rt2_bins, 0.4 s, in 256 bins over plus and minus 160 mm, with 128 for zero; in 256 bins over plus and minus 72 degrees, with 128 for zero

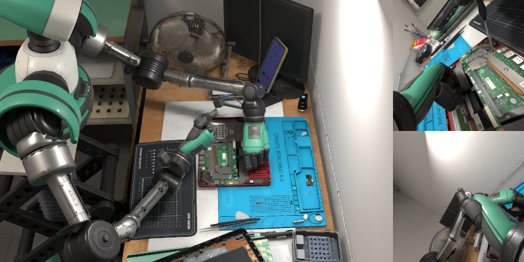R 414 19 215, -4 93 36, 99 -3 17, 0, tips 54 100 77, 23 47 57, 6 45 53, -12 42 46, -29 41 43. L 555 -10 10, 0 1 -100, 6 100 1, 1, tips 18 -35 106, 18 -59 108, 7 -43 74, -10 -40 65, -21 -39 59. Base. Camera 439 -1183 1246, -2 73 -68, 100 -3 -6

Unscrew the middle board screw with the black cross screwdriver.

0 118 123 128 128 128 157 255 128 128 128 128 128 128 128 128 128 128 128 128 128 128 128 128 128 128 128 128 128 248 128 128 128 128 128 128 128 128 128 128 128 128 128 128 128 128 128 128
